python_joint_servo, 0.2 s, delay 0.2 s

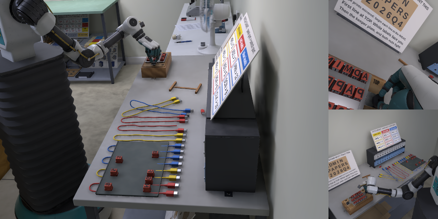R joints 32 -4 76 -37 -90 60, 561 -291 932, 1 0 -100, 44 -90 0, 0, tips 10 36 123, 16 59 124, 7 44 65, -10 41 59, -21 41 53. Torso joints 403. Base. Camera -580 -1591 1570, 59 65 -48, 71 -70 -7
arm.servo_j([0.567, -0.073, 1.327, -0.647, -1.570, 1.047])
arm.gripper.move(0.000)
arm.move_thumb(0.010, 0.036, 0.123)
arm.move_index(0.016, 0.059, 0.124)
arm.move_middle(0.007, 0.044, 0.065)
arm.move_ring(-0.010, 0.041, 0.059)
arm.move_little(-0.021, 0.041, 0.053)
torso.move(0.403)
base.move(0.000, 0.000, 0.000)

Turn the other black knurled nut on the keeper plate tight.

arm.servo_j([0.572, -0.077, 1.303, -0.657, -1.580, 1.075])
arm.move_thumb(0.016, 0.047, 0.119)
arm.move_index(0.018, 0.048, 0.120)
arm.move_middle(0.007, 0.045, 0.063)
arm.move_ring(-0.010, 0.042, 0.057)
arm.move_little(-0.021, 0.042, 0.052)
